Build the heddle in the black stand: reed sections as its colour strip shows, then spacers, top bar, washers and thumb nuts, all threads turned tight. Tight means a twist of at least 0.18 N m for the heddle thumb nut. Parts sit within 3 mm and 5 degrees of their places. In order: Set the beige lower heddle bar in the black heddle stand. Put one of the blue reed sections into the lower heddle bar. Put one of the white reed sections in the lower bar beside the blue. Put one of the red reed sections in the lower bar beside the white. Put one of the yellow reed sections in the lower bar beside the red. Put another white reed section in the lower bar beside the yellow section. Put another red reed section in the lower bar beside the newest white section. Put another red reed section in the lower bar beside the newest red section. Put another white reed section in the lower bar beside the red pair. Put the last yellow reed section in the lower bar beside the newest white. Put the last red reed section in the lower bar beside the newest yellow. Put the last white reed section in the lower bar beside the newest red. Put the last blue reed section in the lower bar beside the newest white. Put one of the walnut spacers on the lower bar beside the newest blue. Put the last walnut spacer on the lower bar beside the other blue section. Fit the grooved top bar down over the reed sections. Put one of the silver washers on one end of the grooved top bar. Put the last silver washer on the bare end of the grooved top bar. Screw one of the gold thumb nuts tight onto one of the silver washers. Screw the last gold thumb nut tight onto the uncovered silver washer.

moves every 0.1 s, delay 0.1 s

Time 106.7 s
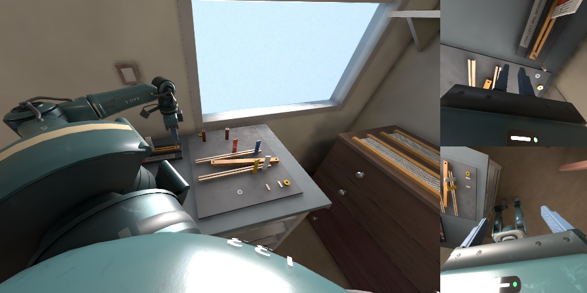C542 R590524264500600500568500427110e594483190 L459602373499600500470499595020e405546323 E547542

L555498486500496499500
L556498486500496499500
L555498487500496500500
L554498487500497500500
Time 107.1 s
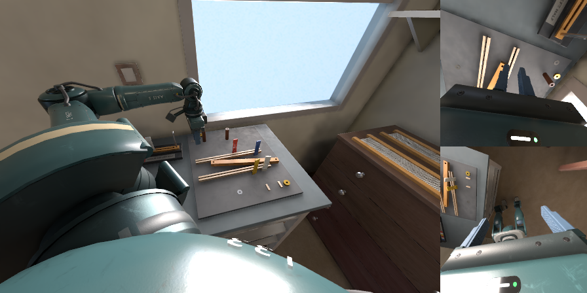C542 R590524264500600500568500427110e594483190 L483601367500600500464500593020e417541335 E547542

L554499486500497499500
L554498487500496499500e542487523
L555498487500496500500
L555498487500496500500
